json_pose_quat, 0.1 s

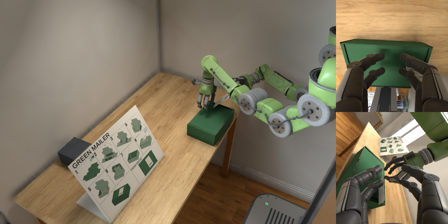R 499 -160 194, 39 91 -12, 52 -10 85, 39, tips 18 -28 146, 18 28 147, -18 28 147, -18 -28 147. L 595 -62 129, 0 0 -100, 1 -100 0, 30, tips 18 23 147, 18 -23 146, -18 -23 146, -18 23 146. Base. Camera 121 1042 1042, 42 -65 -63, -84 -54 -1
{"right": {"position": [0.499, -0.160, 0.194], "rotation": [0.049, -0.342, -0.667, -0.660], "gripper": 0.039, "thumb": [0.018, -0.028, 0.146], "index": [0.018, 0.028, 0.147], "middle": [-0.018, 0.028, 0.147], "ring": [-0.018, -0.028, 0.147]}, "left": {"position": [0.595, -0.062, 0.129], "rotation": [0.002, -1.000, -0.003, 0.001], "gripper": 0.030, "thumb": [0.018, 0.023, 0.147], "index": [0.018, -0.023, 0.146], "middle": [-0.018, -0.023, 0.146], "ring": [-0.018, 0.023, 0.146]}, "base": [0.000, 0.000, 0.000]}

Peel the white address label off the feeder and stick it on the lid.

{"right": {"position": [0.509, -0.161, 0.195], "rotation": [0.048, -0.342, -0.667, -0.660]}, "left": {"position": [0.606, -0.062, 0.129], "rotation": [0.002, -1.000, -0.003, 0.000], "gripper": 0.031}, "base": [-0.008, 0.000, 0.000]}
